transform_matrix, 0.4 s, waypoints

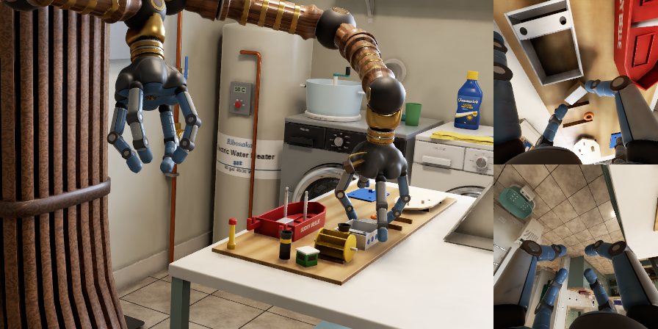R 516 -342 234, 39 -32 -86, 91 29 30, 56, tips 0 -38 179, 38 0 179, 0 38 179, -38 0 179. L 702 216 45, -8 12 -99, -85 -53 0, 57, tips 0 38 179, 146 0 157, 0 -38 179, -146 0 157. Base. Camera 1259 -1305 498, -49 84 -22, 86 52 6
right matrix: -0.147 0.909 0.391 0.516 0.902 0.285 -0.324 -0.342 -0.406 0.305 -0.861 0.234; gripper: 0.056; thumb: 0.000 -0.038 0.179; index: 0.038 0.000 0.179; middle: 0.000 0.038 0.179; ring: -0.038 0.000 0.179
left matrix: 0.520 -0.851 -0.075 0.702 -0.842 -0.526 0.121 0.216 -0.142 0.001 -0.990 0.045; gripper: 0.057; thumb: 0.000 0.038 0.179; index: 0.146 0.000 0.157; middle: 0.000 -0.038 0.179; ring: -0.146 0.000 0.157
base: 0.000 0.000 0.000

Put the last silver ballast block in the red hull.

right ring: -0.037 0.000 0.179
left matrix: 0.521 -0.850 -0.073 0.702 -0.842 -0.526 0.120 0.216 -0.140 -0.001 -0.990 0.034; gripper: 0.056; thumb: 0.000 0.038 0.178
